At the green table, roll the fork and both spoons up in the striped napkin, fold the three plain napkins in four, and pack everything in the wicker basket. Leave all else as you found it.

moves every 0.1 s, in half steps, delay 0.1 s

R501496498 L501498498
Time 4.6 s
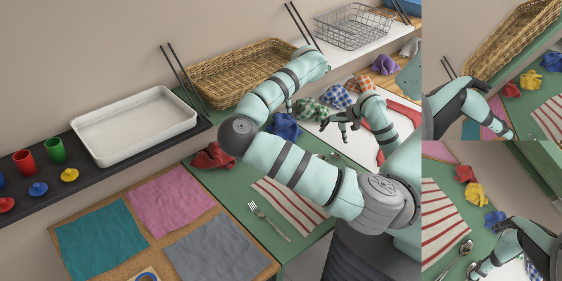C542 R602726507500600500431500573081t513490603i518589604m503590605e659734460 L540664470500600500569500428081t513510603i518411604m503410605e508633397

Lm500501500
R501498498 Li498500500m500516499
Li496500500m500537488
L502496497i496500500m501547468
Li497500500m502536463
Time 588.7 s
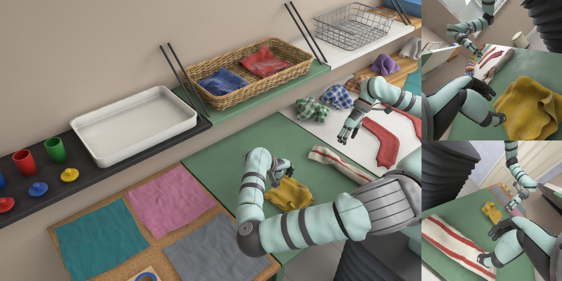C542 R616729505500600500418500442040t512513604i518566605m503566605e699704495 L554741468512599509423515439038t512486605i518435606m503435606e518699381

L532498512496502507500
L534500513496502507500
L535502511495500504500
L533504510497500505500
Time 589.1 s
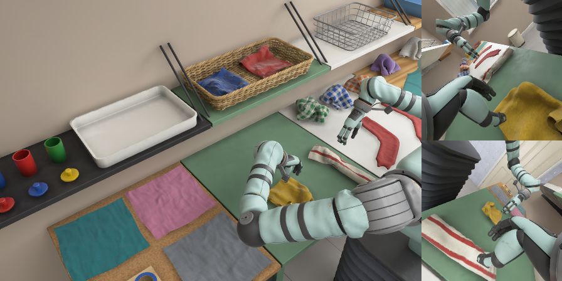C542 R616729505500600500418500442040t512513604i518566605m503566605e699704495 L561741471506600505421508439038t512486605i518435606m503435606e519699387

L529506510497502505500
L519504507
L512502503499500502500
L507500500
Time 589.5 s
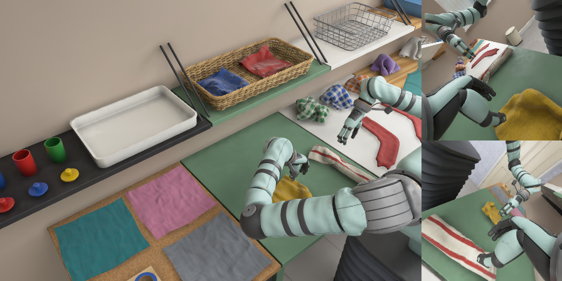C542 R616729505500600500418500442040t512513604i518566605m503566605e699704495 L566743473504600502421505439038t512486605i518435606m503435606e521700391

hold
hold
L503504499
L504512500500502500500
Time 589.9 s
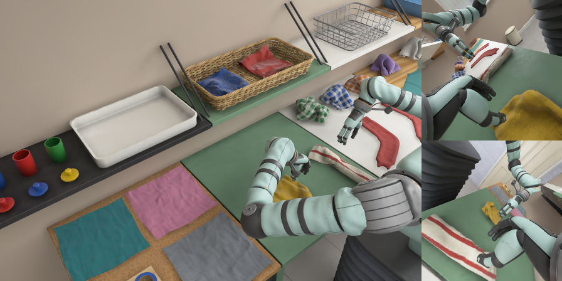C542 R616729505500600500418500442040t512513604i518566605m503566605e699704495 L567743473503600502421504439038t512486605i518435606m503435606e521700391

L507520500499504502500
L509528501499504502500
L509534501499504502500
L505534499
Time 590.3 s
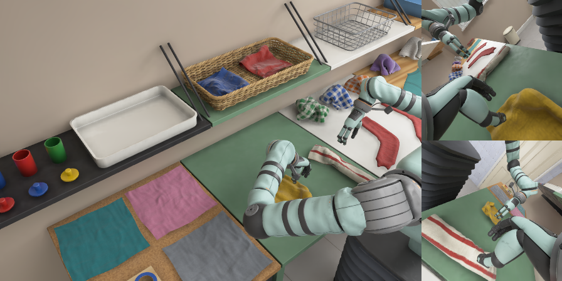C542 R616729505500600500418500442040t512513604i518566605m503566605e699704495 L568749474503600501419503441038t512486605i518435606m503435606e524703393

L503534499
L503532499
L501524498
L501516498
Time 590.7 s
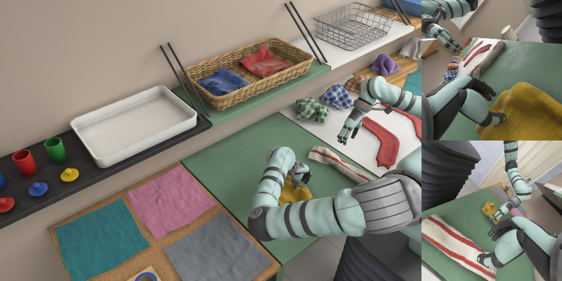C542 R616729505500600500418500442040t512513604i518566605m503566605e699704495 L569756474502600501419503442038t512486605i518435606m503435606e526706393

hold
hold
hold
L501498498
L501500498
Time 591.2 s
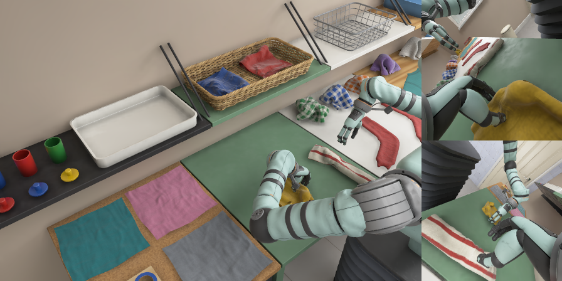C542 R616729505500600500418500442040t512513604i518566605m503566605e699704495 L569759474502600501419502442038t512486605i518435606m503435606e527707393

L499502497
L499502497
L501502498
L501502498
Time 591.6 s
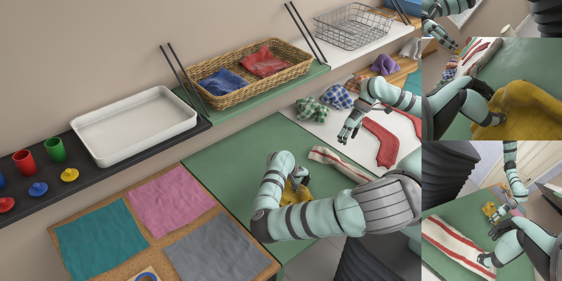C542 R616729505500600500418500442040t512513604i518566605m503566605e699704495 L569759474502600501419503442038t512486605i518435606m503435606e527707393

hold
L499502497
Lt501500500
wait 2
Lt501495500i500507500m500506500
L498502496
L496502495t500495500i500507499m500506499
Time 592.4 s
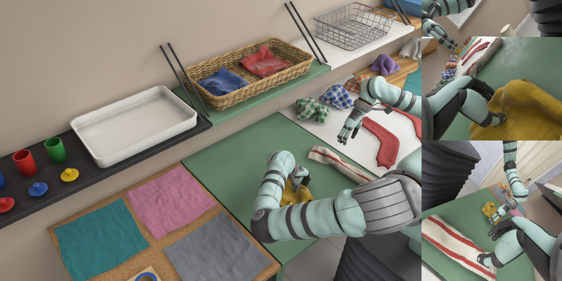C542 R616729505500600500418500442040t512513604i518566605m503566605e699704495 L569760474502600501419502442037t512485604i518437606m503436606e528707393

Li500507499m500506499
L498502496t500496500i500506500m500505500
L496502495t500496500m500504500
Lt500496500i500505500m500504500
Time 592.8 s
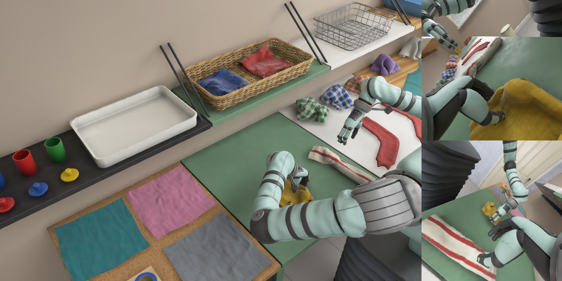C542 R616729504500600500418500442040t512513604i518566605m503566605e699704495 L568760473502600501419502442023t513481604i518446605m503445605e527707392

L498502496t500496500i500506500m500505500
L496502495t500495500i500506500
Lt500495500i500506500m500505500
L499502495t500495500i500506500m500505500
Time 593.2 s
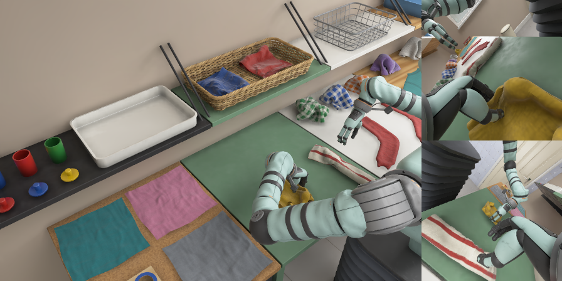C542 R616729504500600500418500442040t512513604i518566605m503566605e699704495 L567760473502600501419502442015t513478604i518452606m503449605e527707392

L499502495t500495500i500507499m500505500
L496502495t500494500i500507498m500505500
L496502495t500494500i500507498m500505500
Lt500493500m500506500
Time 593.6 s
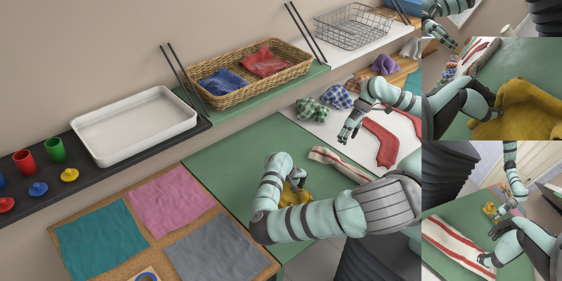C542 R616729504500600500418500442040t512513604i518566605m503566605e699704495 L567760472502600501419502442007t512475605i518456606m503455605e526707391

L498502496t500498499i499502499m501507499
L498502496t501492498i499505498m501504498
Lt502484496i498509497m501506497
Lt502478493i498511495m501507496
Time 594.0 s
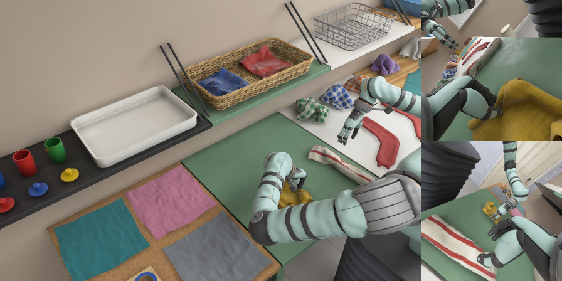C542 R616730505500600500418500442040t512513604i518566605m503566605e699705495 L566759472502600501419503442003t512474605i518460605m503458606e526707391

Lt502477493i498512495
L499502497
hold
L499498497t503479492m499508496
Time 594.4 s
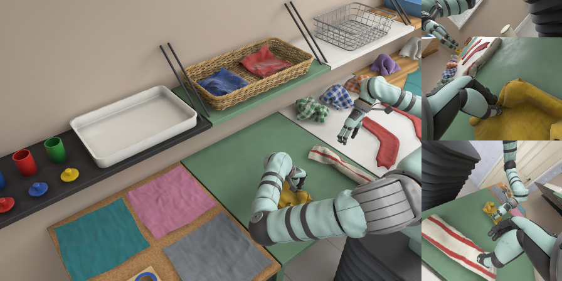C542 R616729505500600500418500442040t512513604i518566605m503566605e699704495 L566759472502600501419503442000t511472605i518461605m505458606e526707391

L498492496
L498482496499500502500
L498472496498500503500
L497466494
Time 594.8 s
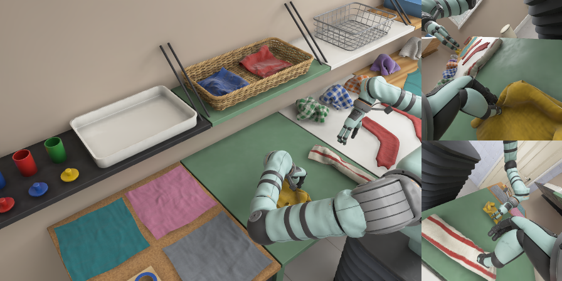C542 R616729505500600500418500442040t512513604i518566605m503566605e699704495 L566757472501600501419501442000t511472605i518461605m503459606e525706391

L495464493499502502500
L492464493499502502500
L491464492499500502500
L490464490499500502500
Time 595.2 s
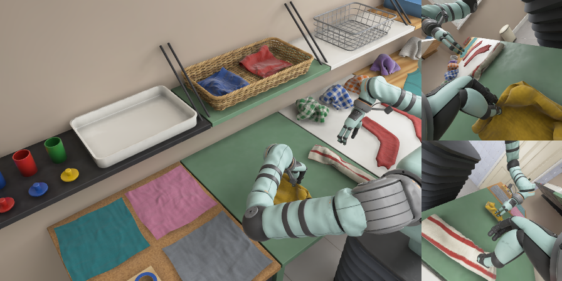C542 R616729505500600500418500442040t512513604i518566605m503566605e699704495 L564749471499600500418499442000t511472605i518461605m502459606e521700390

L488466489499500502500
L486466488498500503500
L486466488
L484466488
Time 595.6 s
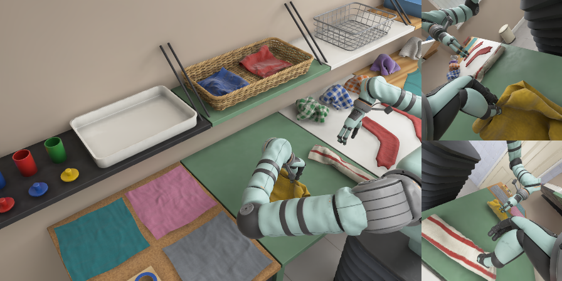C542 R616729505500600500418500442040t512513604i518566605m503566605e699704495 L561742468497600499418497442000t511472605i518461605m502459606e518696389

L485468487497500501500
L483468486498498499500
L481468485501496498500
L479470484501496498500
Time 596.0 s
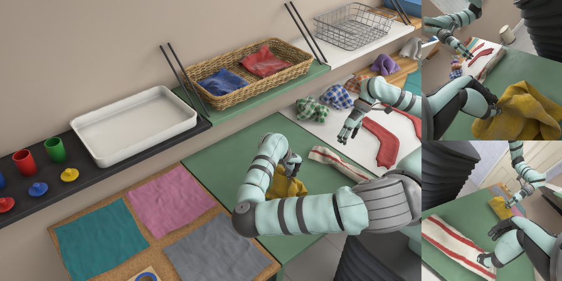C542 R616729505500600500418500442040t512513604i518566605m503566605e699704495 L558736466498600498419497441000t511472605i518461605m502459606e515692387

L479470484501496498500
L478468485501494498500
L482468487501494498500
L487468490501494498500
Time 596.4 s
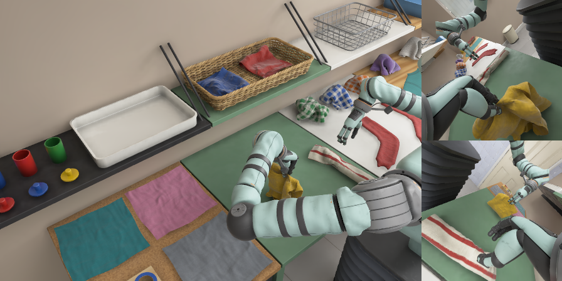C542 R616729504500600500418500442040t512513604i518566605m503566605e699704495 L552729463499600499422499438000t511472605i518461605m502459606e511687381

L490468494502494497500
L493468496504490498500
L495466497505486496500
L495466497505486496500
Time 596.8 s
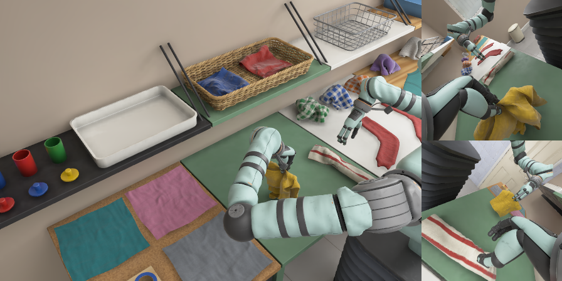C542 R616729505500600500418500442040t512513604i518566605m503566605e699704495 L551723462501600501426502433000t511472605i518461605m502459606e510684379

L497466498505486496500
L496466500505484496500
L496466500505484496500
L498468499505488496500
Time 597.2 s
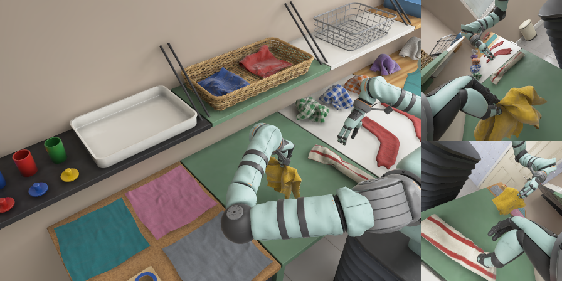C542 R616729504500600500418500442040t512513604i518566605m503566605e699704495 L550716462504600505434506425000t511472605i518461605m502458606e509681375

L498472499505490496500
L501480498502492497500
L501488498501494498500
hold
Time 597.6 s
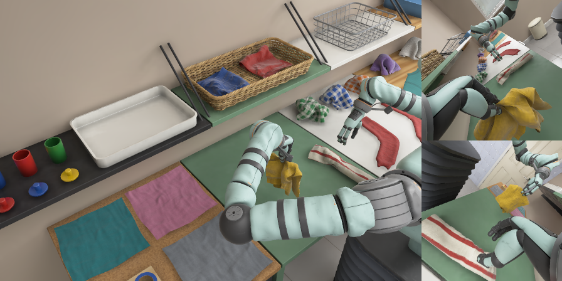C542 R616729504500600500418500442040t512513604i518566605m503566605e699704495 L549711462506599508441510420000t511472605i518461605m502458606e508678373

L501496498
hold
hold
hold
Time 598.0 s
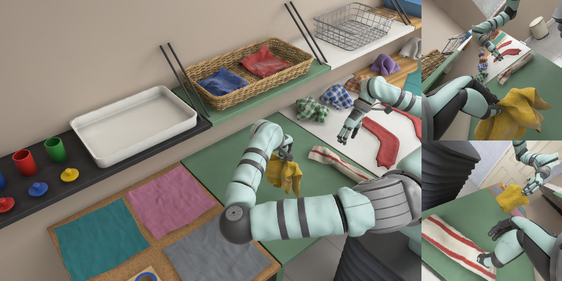C542 R616729505500600500418500442040t512513604i518566605m503566605e699704495 L549711462506599508441510420000t511472605i518461605m502458606e508678373

hold
hold
hold
hold
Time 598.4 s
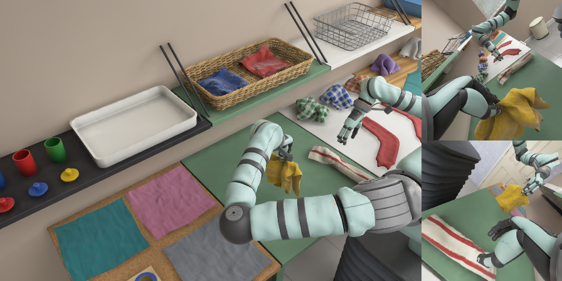C542 R616729505500600500418500442040t512513604i518566605m503566605e699704495 L549711462506599508441510420000t511472605i518461605m502458606e508678373

hold
hold
hold
hold
hold
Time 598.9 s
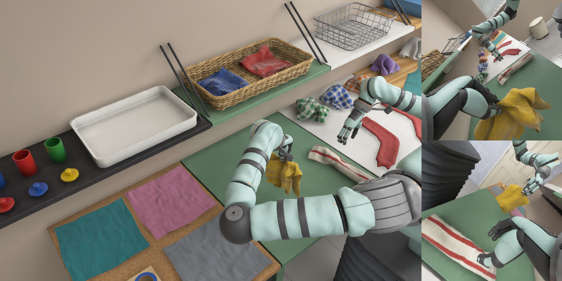C542 R616729504500600500418500442040t512513604i518566605m503566605e699704495 L549711462506599508441510420000t511472605i518461605m502458606e508678373

hold
L501492498500498500500
L502486501503496499500
L503476502503490499500
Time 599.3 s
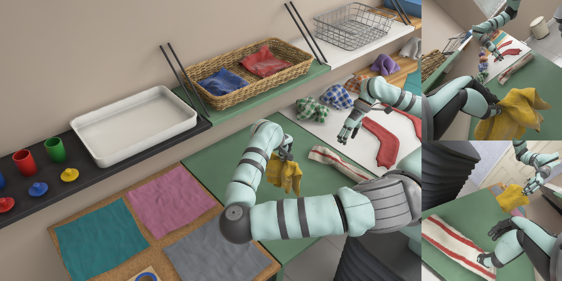C542 R616729505500600500418500442040t512513604i518566605m503566605e699704495 L549709463506599509442511419000t511472605i518461605m502458606e507678373

L502466504503484499500
L502456504505482499500
L503452506506480497500
L503452506506478497500
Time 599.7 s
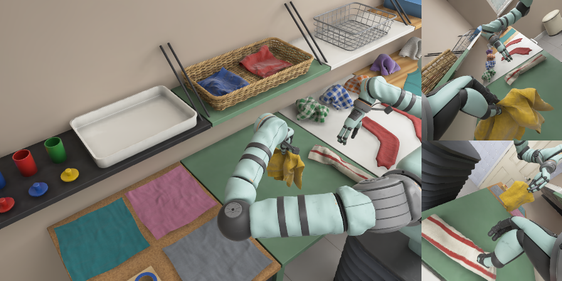C542 R616729504500600500418500442040t512513604i518566605m503566605e699704495 L550701464506599513454514413000t511472605i518461605m502458606e506673373

L503452506505478499500e497484505
L503450506505480499500
L502450508505480499500
L503452506505478499500
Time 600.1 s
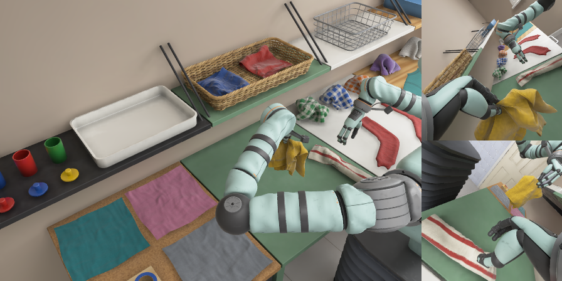C542 R616729504500600500418500442040t512513604i518566605m503566605e699704495 L550690466505598518469519407000t511472605i518461605m502458606e506668374

L503452506506478497500
L504452509506478497500
L504452509505480499500
L504450509505480499500
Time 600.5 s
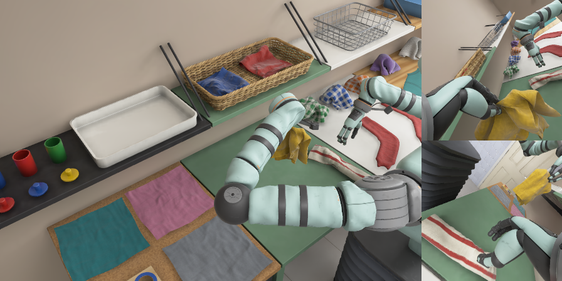C542 R616729504500600500418500442040t512513604i518566605m503566605e699704495 L550682468503597522483523404000t511472605i518461605m502458606e505664376

L504450509504482500500
L504450509504484500500
L506448510504484500500
L507446508503484502500
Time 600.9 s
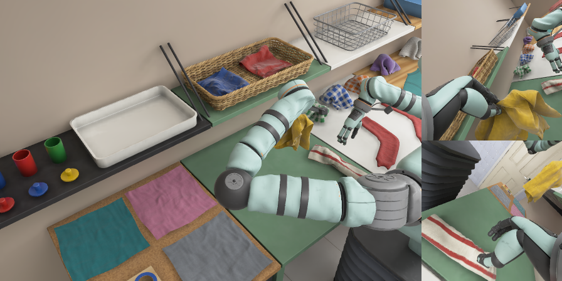C542 R616729505500600500418500442040t512513604i518566605m503566605e699704495 L551671471501597526496526404000t511472605i518461605m502458606e506657381

L505446507503484502500
L504446509504482500500
L505448512503484499500
L505448512503484499500
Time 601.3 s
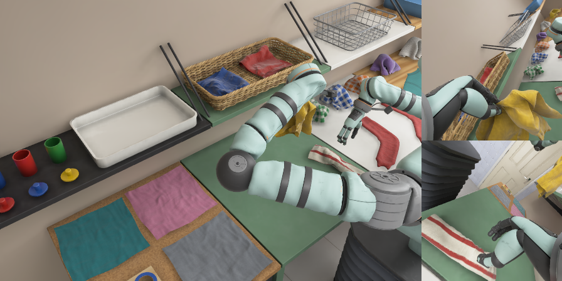C542 R616729504500600500418500442040t512513604i518566605m503566605e699704495 L552658474496596528510528405000t511472605i518461605m502458606e508646388

L505448512504484500500
L504450509503484502500
L504452509503484502500
L503470506
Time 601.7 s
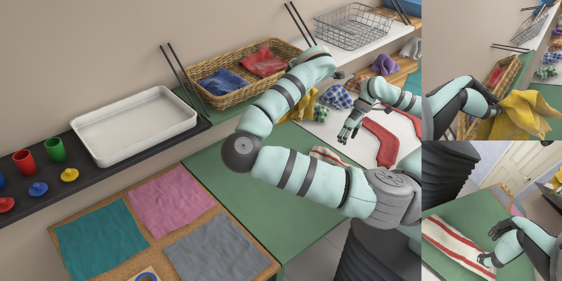C542 R616729505500600500418500442040t512513604i518566605m503566605e699704495 L552648477492595530522531407000t511471605i518461605m502459606e511638393

hold
L499496497
hold
hold
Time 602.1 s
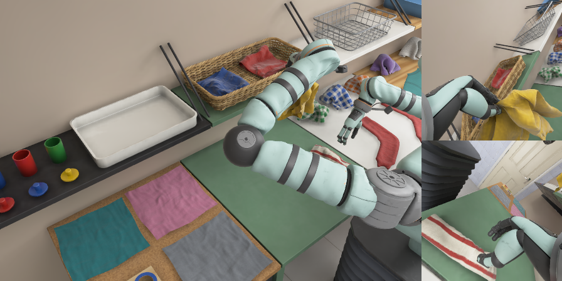C542 R616729505500600500418500442040t512513604i518566605m503566605e699704495 L552646478492595530522531408000t511471605i518461605m502459606e511637393

hold
L502498497
hold
hold
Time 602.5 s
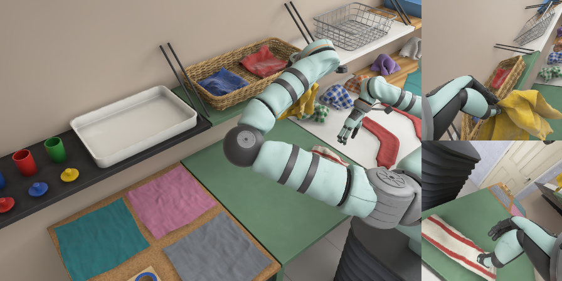C542 R616729505500600500418500442040t512513604i518566605m503566605e699704495 L552647478492595530522531408000t511471605i518461605m502459606e511637393

L501480503503492499500
L501462510504484500500
L503456515503484502500
L504458516502484501500
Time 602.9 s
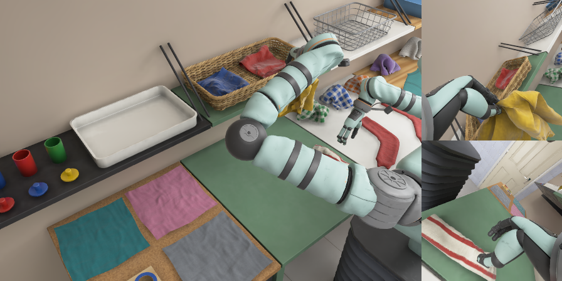C542 R616729504500600500418500442040t512513604i518566605m503566605e699704495 L552642479489594531529533410000t511471605i518461605m502459606e513634395

L502462517502484501500
L499462518504486500500e518486529
L494464522504488500500e520488530
L489464526503488502500
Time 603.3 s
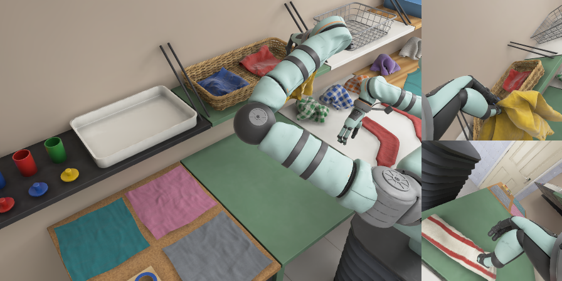C542 R616729505500600500418500442040t512513604i518566605m503566605e699704495 L552633484486594531539534415000t511471605i518461605m502459606e517628400

L488466532503488502500
L486466536502490501500
L482468538502490501500
L480470539503488502500
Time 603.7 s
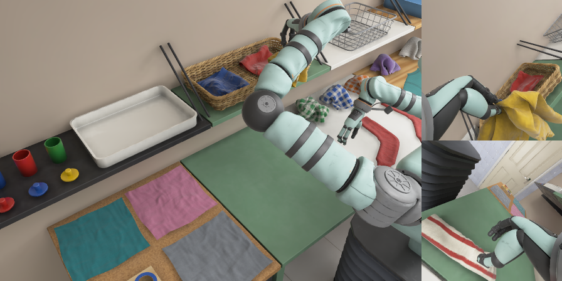C542 R616729505500600500418500442040t512513604i518566605m503566605e699704495 L548626494482594530547535419000t511471605i518461605m502459606e523623408

L480476539503488502500
L478482538503490502500
L476488537502492501500
L477494535502494501500
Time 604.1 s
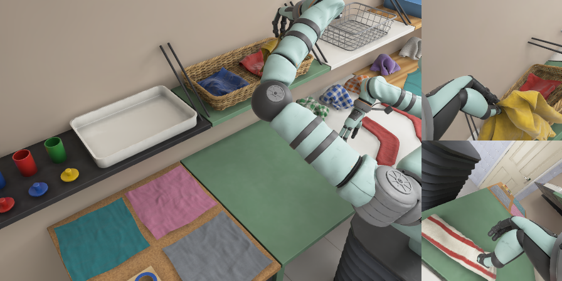C542 R616729505500600500418500442040t512513604i518566605m503566605e699704495 L543622503479593530553536423000t511471605i518461605m502459606e529622415

L476498534
L474502533500500500500
L474504533498500499500
L473506535
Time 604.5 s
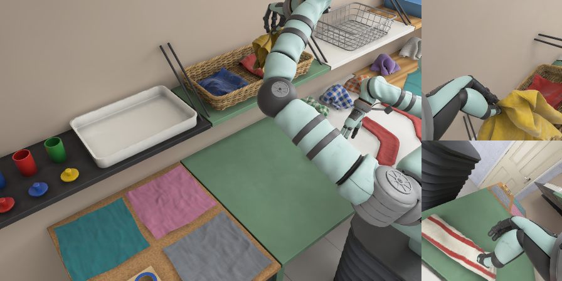C542 R616729505500600500418500442040t512513604i518566605m503566605e699704495 L537623511479594528554535423000t511471605i518461605m502459606e532624420

L475508532501500498500
L478508526
L484506516500500500500
L491504508
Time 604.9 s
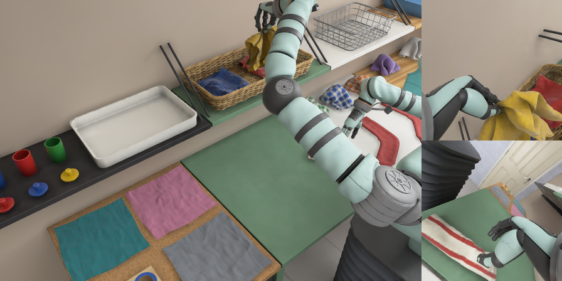C542 R616730505500600500418500442040t512513604i518566605m503566605e699704495 L533625518480594528554534423000t511471605i518461605m502459606e535626423

hold
L499498497
hold
hold
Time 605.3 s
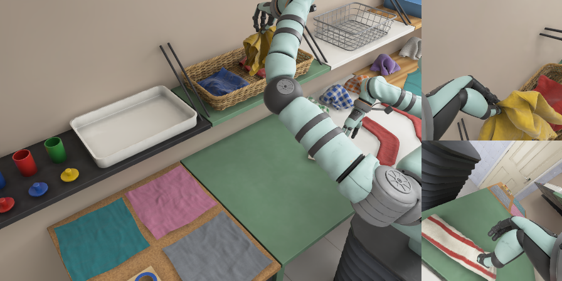C542 R616729505500600500418500442040t512513604i518566605m503566605e699704495 L532626519480594528554534423000t511471605i518461605m502459606e536626424

hold
hold
hold
L500496493
